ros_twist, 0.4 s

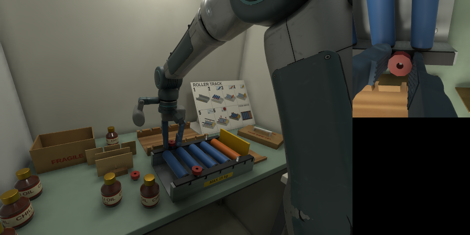R 537 -21 72, 0 0 -100, 28 96 0, 28. Base. Camera 60 212 377, 82 -46 -34, -48 -88 3

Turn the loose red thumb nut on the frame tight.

twist: {linear: {x: 0.021, y: -0.022, z: -0.003}, angular: {x: -0.01, y: 0.00, z: -2.24}}
gripper: {position: 0.018}
cmd_vel: {linear: {x: 0.000, y: 0.000}, angular: {z: 0.000}}
